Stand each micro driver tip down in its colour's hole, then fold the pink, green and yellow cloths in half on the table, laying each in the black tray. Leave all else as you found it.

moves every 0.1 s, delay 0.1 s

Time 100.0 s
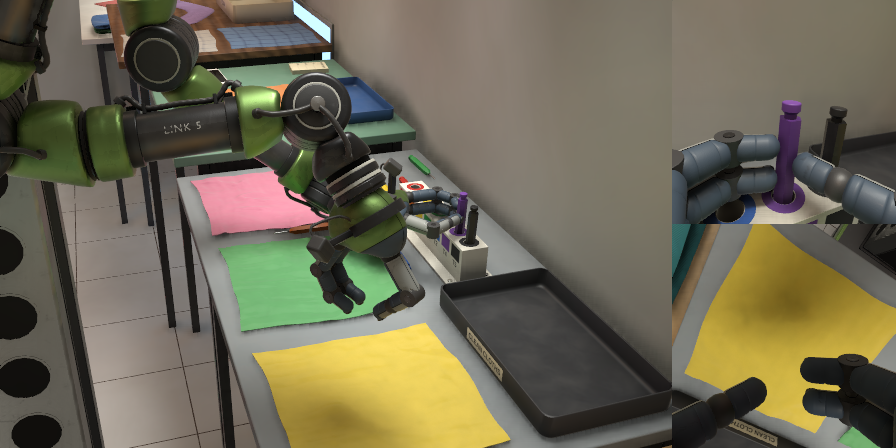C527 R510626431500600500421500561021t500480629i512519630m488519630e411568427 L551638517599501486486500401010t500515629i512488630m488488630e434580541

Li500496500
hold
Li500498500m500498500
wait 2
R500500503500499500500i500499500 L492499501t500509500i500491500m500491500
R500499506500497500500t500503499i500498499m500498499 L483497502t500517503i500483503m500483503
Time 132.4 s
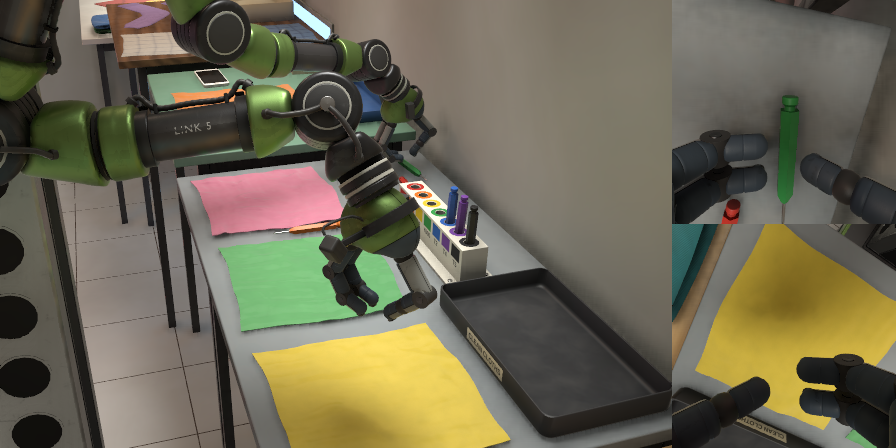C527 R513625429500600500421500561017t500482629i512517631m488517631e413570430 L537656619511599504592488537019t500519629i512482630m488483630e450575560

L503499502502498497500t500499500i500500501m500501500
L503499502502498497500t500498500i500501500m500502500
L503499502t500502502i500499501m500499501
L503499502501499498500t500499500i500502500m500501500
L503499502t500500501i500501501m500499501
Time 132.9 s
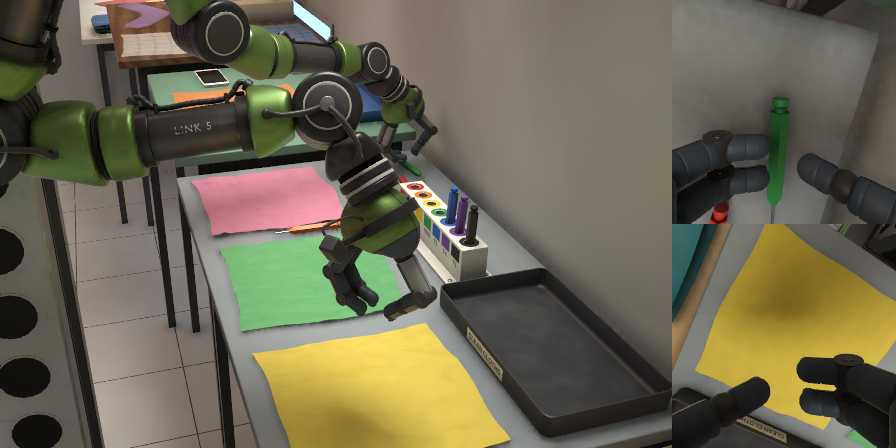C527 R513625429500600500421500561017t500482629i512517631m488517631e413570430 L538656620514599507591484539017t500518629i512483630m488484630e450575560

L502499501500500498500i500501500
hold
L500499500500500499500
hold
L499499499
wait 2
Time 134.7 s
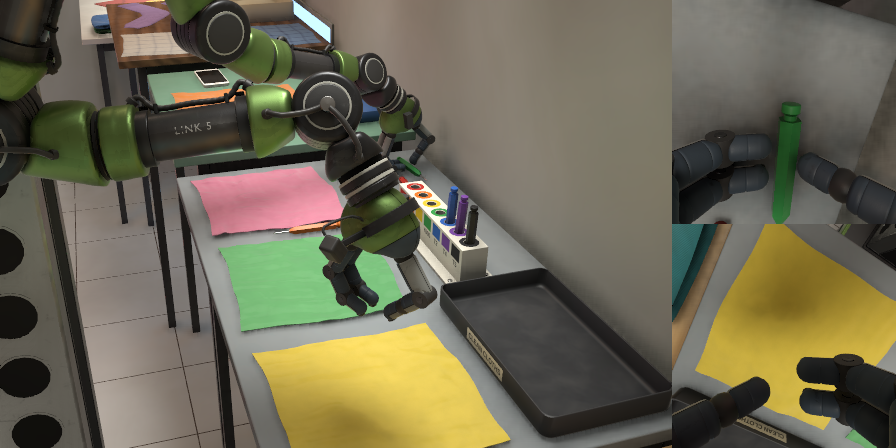C527 R513625429500600500421500561017t500482629i512517631m488517631e413570430 L538661619516599507590483539017t500517630i512484631m488483631e450575560

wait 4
L500500499
L500501499
hold
L499501499
hold
hold
Lt500495500i500505500m500505500
hold
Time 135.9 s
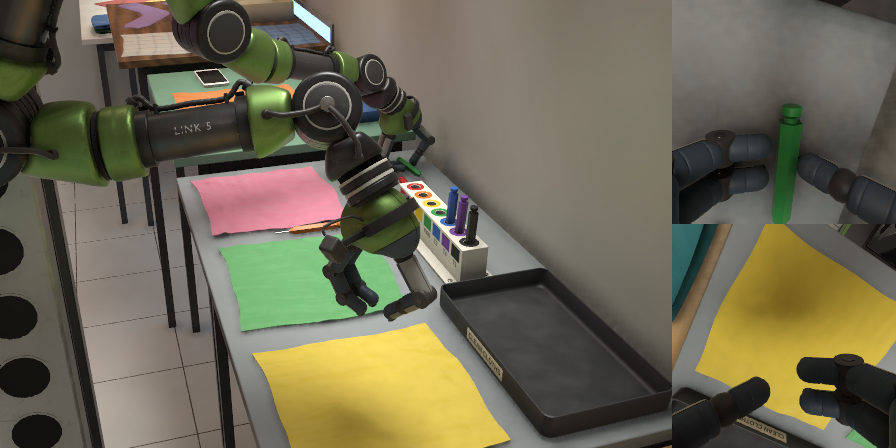C527 R513625429500600500421500561017t500482629i512517631m488517631e413570430 L537661619515599507590483539016t500517630i512484630m488484630e450575560

Lt500495500i500505500m500505500
Lt500500499i500499500m500505500
Lt500498498i500501499m500501499
Lt500495497i500503498m500502498
L499499500t500493496i500504498m500502498
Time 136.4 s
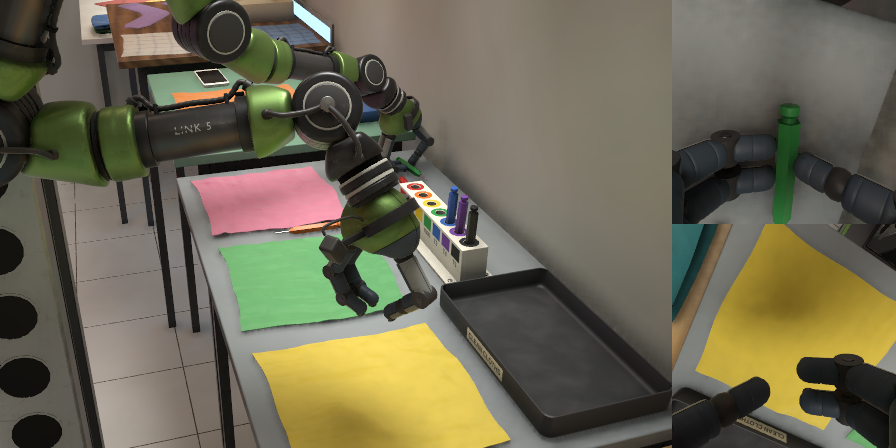C527 R513625429500600500421500561017t500482629i512517631m488517631e413570430 L537661619516599507590483539010t500514629i512487630m488488630e450575560

L499499500t500494497
Lm500503499
hold
Lm500504498
hold
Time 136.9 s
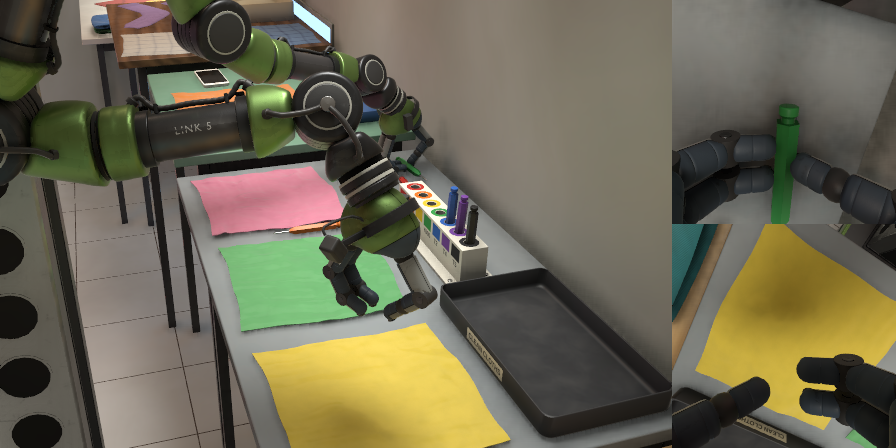C527 R513625429500600500421500561017t500482629i512517631m488517631e413570430 L537661619516599507590483539008t500513629i512487630m488487630e450575560

Lt500497499i500503499m500503499
hold
hold
hold
L500499499
hold
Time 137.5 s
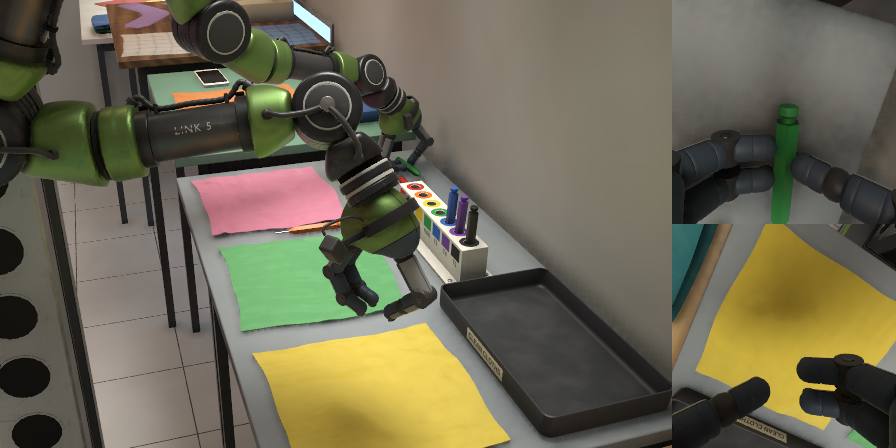C527 R513625429500600500421500561017t500482629i512517631m488517631e413570430 L537661619516599507590483539008t500513629i512487630m488487630e450575560

L499498499
L499497500
hold
L499497500
hold
L500497499
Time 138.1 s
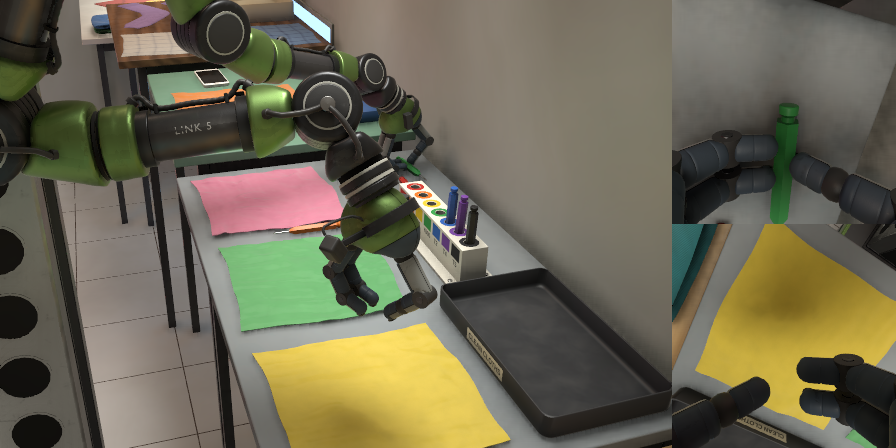C527 R513625429500600500421500561017t500482629i512517631m488517631e413570430 L537661619515599507590483539007t500512629i512488630m488488630e450575560

hold
hold
L499499500
hold
hold
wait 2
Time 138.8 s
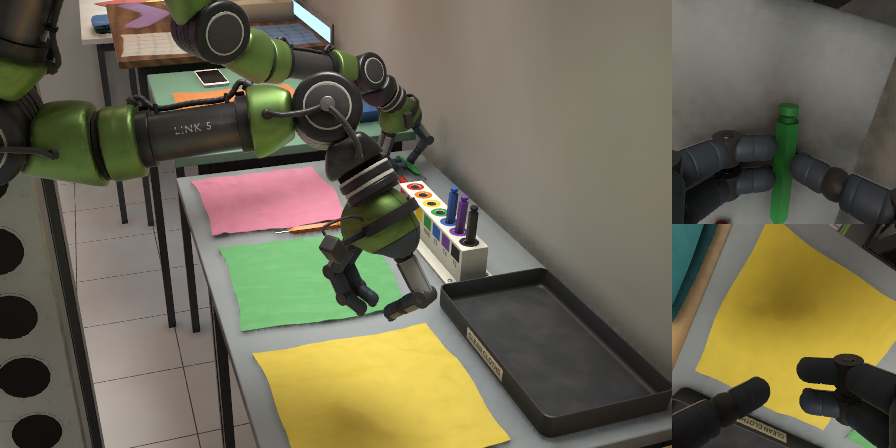C527 R513625429500600500421500561017t500482629i512517631m488517631e413570430 L537660619516599507590483539007t500512629i512488630m488488630e450575560

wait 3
L500498499t500498500i500503499m500503498
hold
hold
Lt500497498i500503499
hold
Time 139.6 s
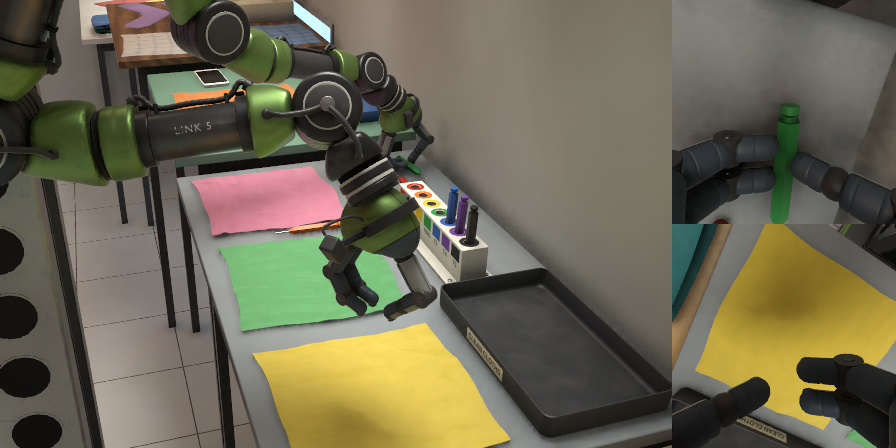C527 R513625429500600500421500561017t500482629i512517631m488517631e413570430 L538660619516599507590483539007t500513630i512488630m488488630e450575560

Lt500495497i500504498m500504498
hold
hold
hold
L498491499
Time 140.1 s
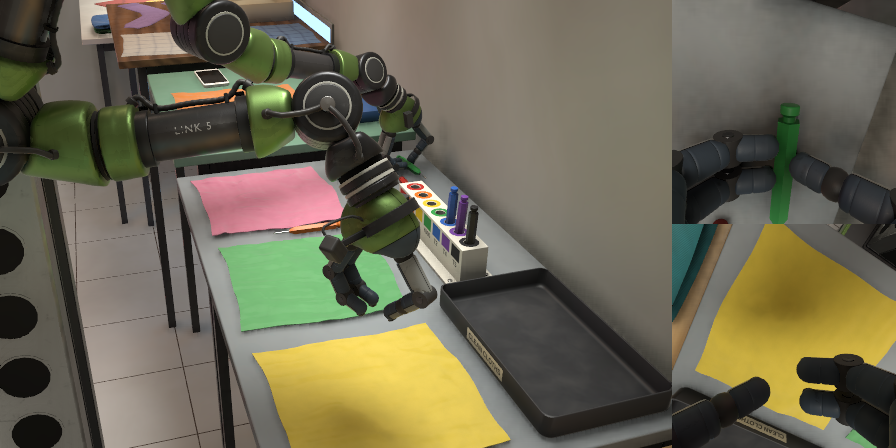C527 R513625429500600500421500561017t500482629i512517631m488517631e413570430 L538660619516599507590483539007t500512629i512488630m488488630e450575560

L497483498501500499500
L496473495503502498500
L495466490506505497500
L494461485509510495500
L494460481512514495500
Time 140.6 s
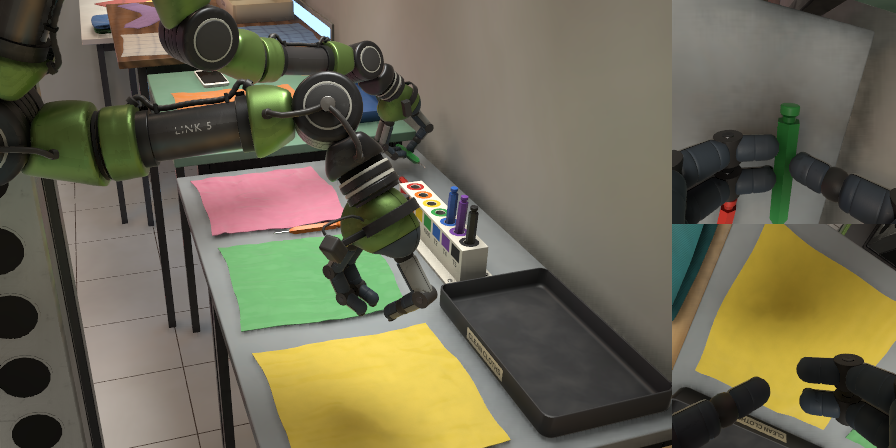C527 R513625429500600500421500561017t500482629i512517631m488517631e413570430 L536650617519598511591478534007t500512629i512488630m488488630e443577554

L494462478513517495500
L495464476514518495500
L496468475514519496500
L497470474514519496500
L497473474513519497500
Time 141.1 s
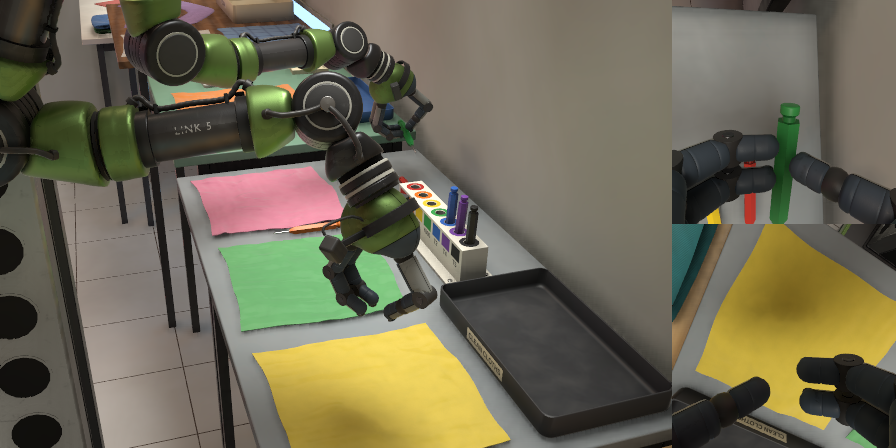C527 R513625429500600500421500561017t500482629i512517631m488517631e413570430 L535636608529593524595469506007t500512629i512488630m488488630e432580545

L497476473513519497500
L497478473513520497500
L498480472513520497500
L499481472513520496500
L499482471513520496500
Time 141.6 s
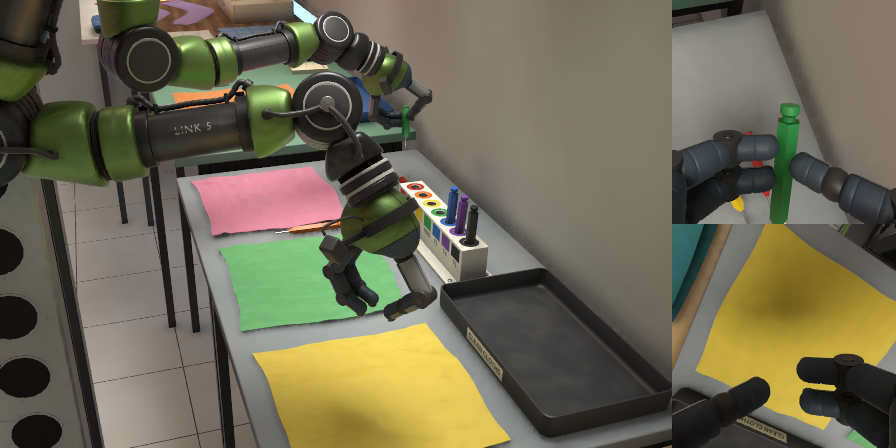C527 R513625429500600500421500561017t500482629i512517631m488517631e413570430 L535627598540586531591467475007t500512629i512488630m488488630e423580539

L499483472513519496500
L499484472513519496500
L499486471513519495500
L500487472512519495500
L500488471512520494500
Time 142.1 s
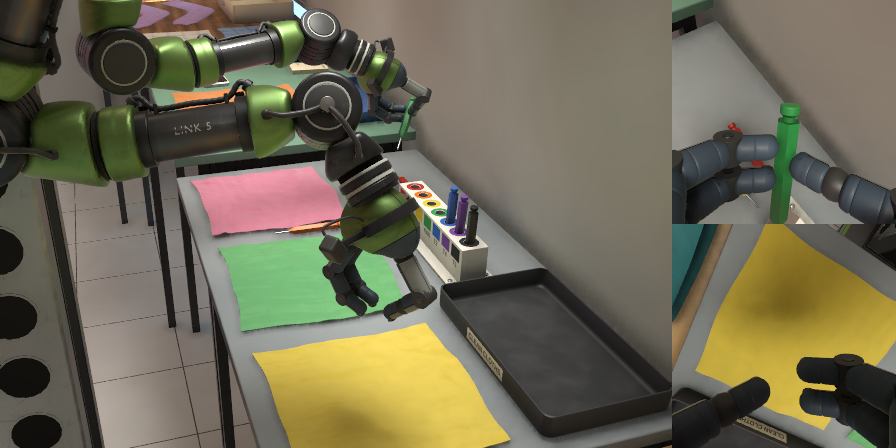C527 R513625429500600500421500561017t500482629i512517631m488517631e413570430 L535621586553578533579469446007t500512629i512488630m488488630e416580535

L501489471512519493500t500496499i500505498m500505498
L500490471513519493500
L501491471513519492500
L501492470512519492500
L502492470512519491500
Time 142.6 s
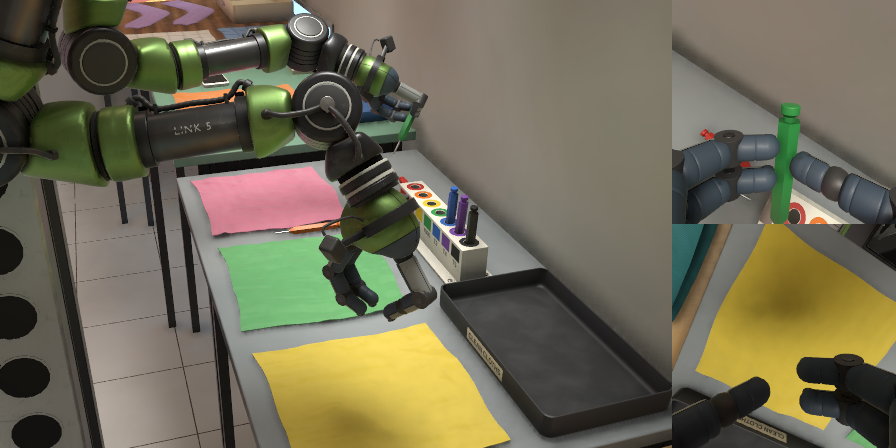C527 R513625429500600500421500561017t500482629i512517631m488517631e413570430 L536617575569566530558474423007t500512630i512489631m488489630e410579533

L502493470511518490500
L502494470511518489500
L503495470511518488500
L503496470511517487500
L503497470511517487500
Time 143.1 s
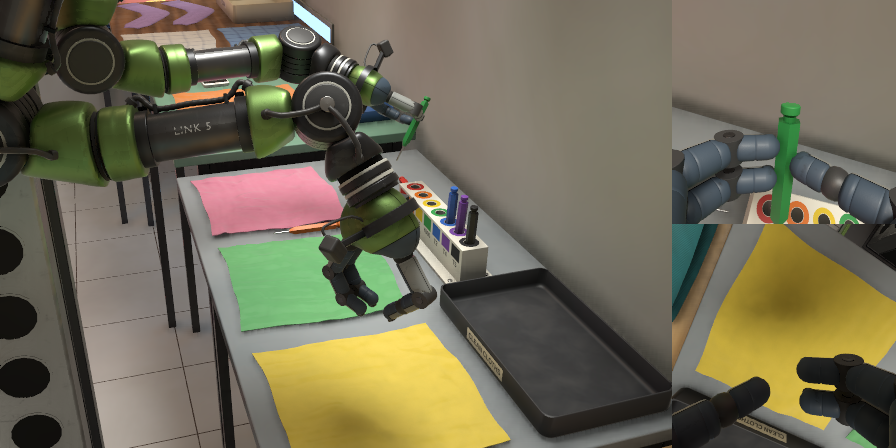C527 R513625429500600500421500561017t500482629i512517631m488517631e413570430 L537614563584551520534481408007t500512630i512489631m488489630e407578532

L504498470510516486500
L505500469509516485500
L506501469509516484500
L506503469509516484500
L507504469508515483500
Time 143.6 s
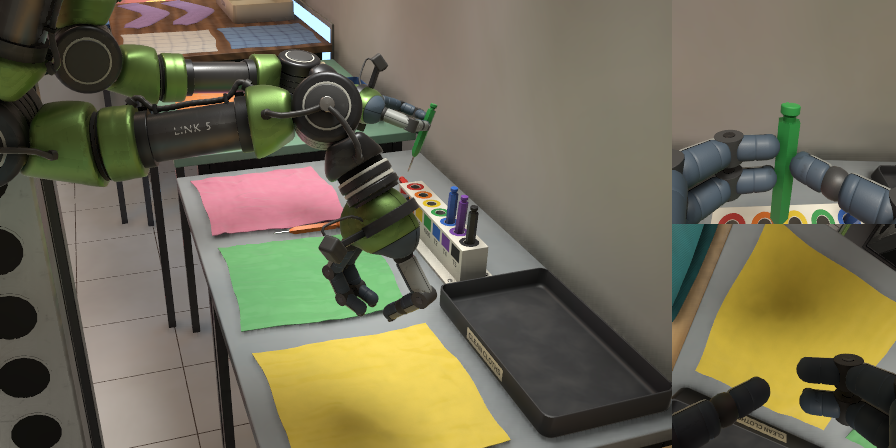C527 R513625429500600500421500561017t500482629i512517631m488517631e413570430 L540614550595531506510489401007t500512630i512489631m488489630e407578534

L508506469507514482500
L509507470506513481500
L509509472505511482500
L509511475505510484500
L508513479503507488500
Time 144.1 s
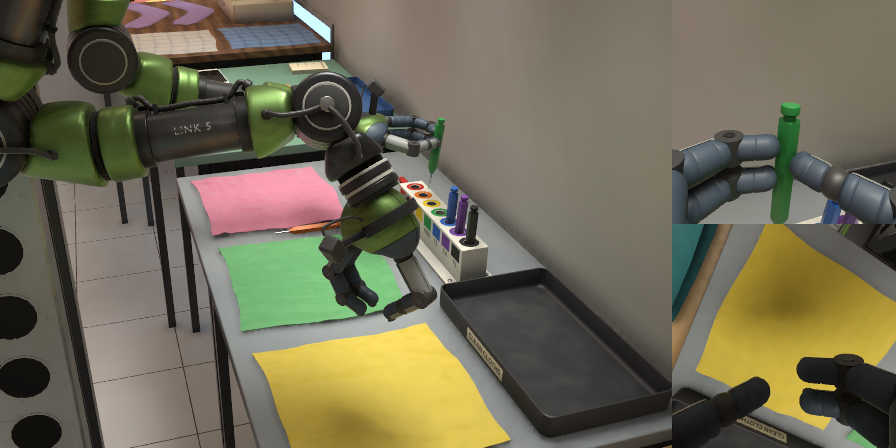C527 R513625429500600500421500561017t500482629i512517631m488517631e413570430 L543617538599507491491498400007t500512630i512489631m488489630e414580537

L507513485502505492500
R499500500 L505510490
hold
hold
hold
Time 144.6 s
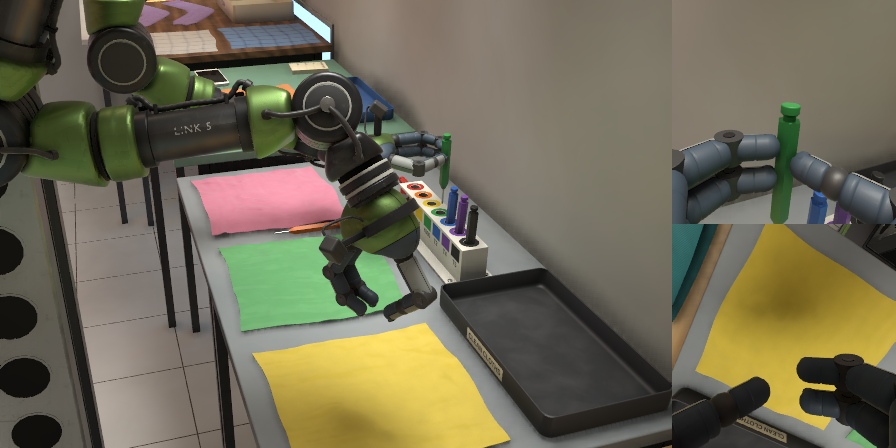C527 R513625429500600500421500561017t500482629i512517631m488517631e413570430 L545620534599500487487500401007t500512630i512489631m488489630e419580539

hold
L499500500
L498502501
L498504501
L498505501499500500500
L498506501
L498507501
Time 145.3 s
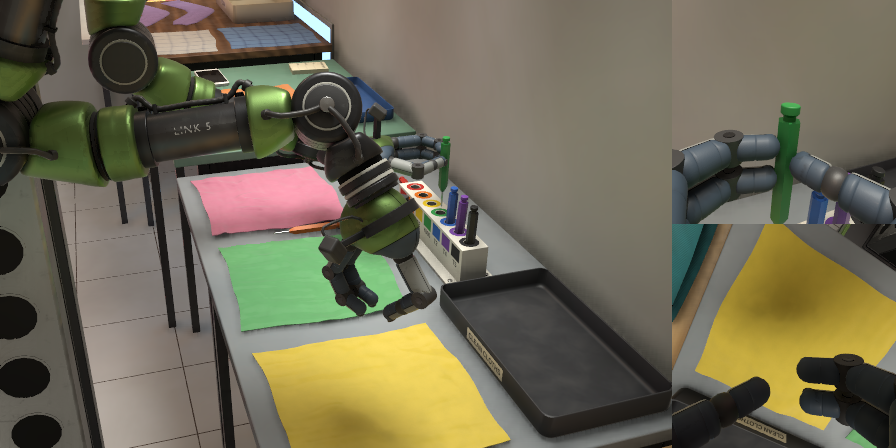C527 R513625429500600500421500561017t500482629i512517631m488517631e413570430 L545622534599500487487500401007t500512630i512489631m488489630e419580539

L499507500
L499507500
L499507499
L499508500
L500507500
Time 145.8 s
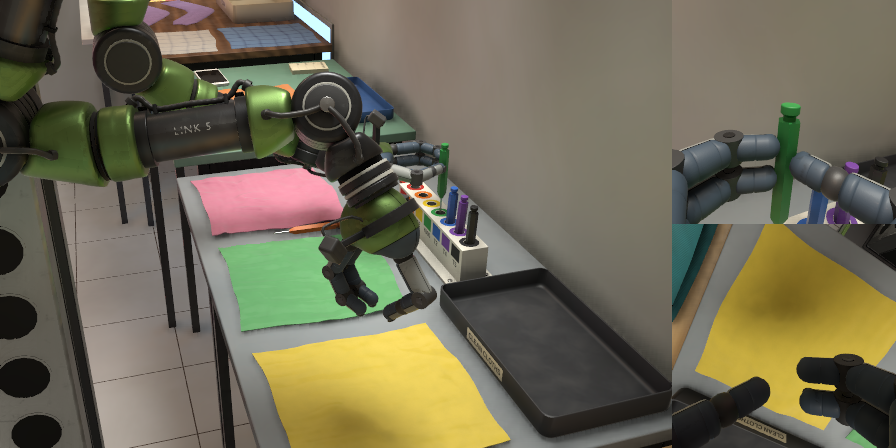C527 R513625429500600500421500561017t500482629i512517631m488517631e413570430 L545625534599500487487499401007t500512630i512489631m488489630e421580539

L500507500
L500507500
L499507500
L499507500
L499507500
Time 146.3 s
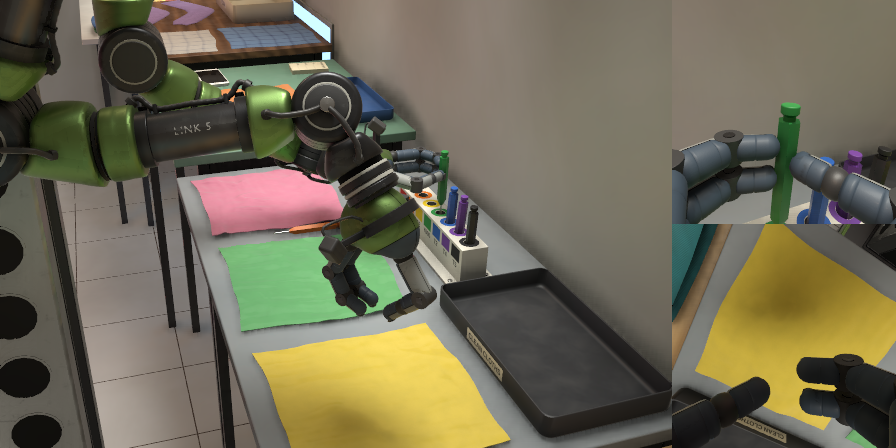C527 R513625429500600500421500561017t500482629i512517631m488517631e413570430 L545628534599500486486499401007t500512630i512489631m488489630e423580540

L499508500
L499507499
L499507499
L500507500
L500507500
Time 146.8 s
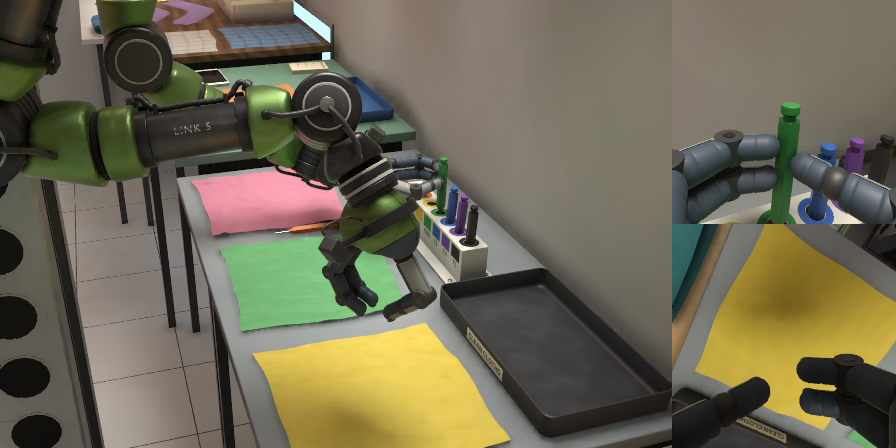C527 R513625429500600500421500561017t500482629i512517631m488517631e413570430 L545631534599500487487499401007t500512630i512489631m488489630e425580541

L500507500
L499507500
L499507500
L499507500
L499507500
